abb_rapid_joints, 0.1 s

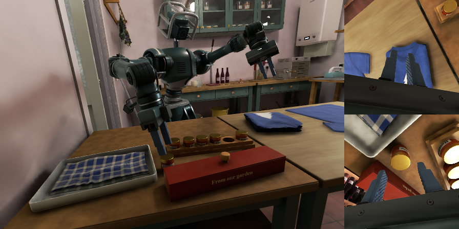R joints 84 62 -92 54 -79 73 -48, 540 -528 900, 18 13 -98, -62 78 -1, 57. L joints 106 2 -100 58 -86 67 -18, 631 -48 1066, 43 -19 -88, -88 -30 -36, 18. Torso joints 385. Base. Camera 888 -768 1105, -76 60 -26, 64 77 -8
T_ROB_R: MoveAbsJ [84.1,62.3,-92.3,54.3,-78.5,73.2,-48.5], vmax, fine, tool0;
T_ROB_R: g_MoveTo 57.2;
T_ROB_L: MoveAbsJ [105.7,2.4,-100.3,57.6,-86.4,66.5,-18.2], vmax, fine, tool0;
T_ROB_L: g_MoveTo 18.3;
Set_torso [385.1];
Set_base [0.0,0.0,0.0];

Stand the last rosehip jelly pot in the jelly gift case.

T_ROB_R: MoveAbsJ [83.8,62.5,-91.9,53.8,-77.7,72.9,-49.2], vmax, fine, tool0;
Set_base [0.0,-0.2,0.0];
